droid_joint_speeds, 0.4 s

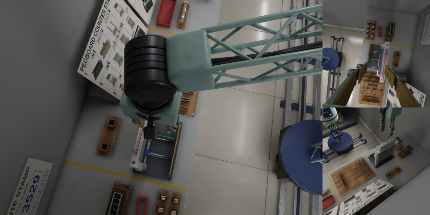R joints -15 55 52 0 74 -75, 1015 262 391, 0 0 -100, 100 0 0, 70. Torso joints 262. Camera 958 441 1096, 7 -31 -95, -98 -22 0

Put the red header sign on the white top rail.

done
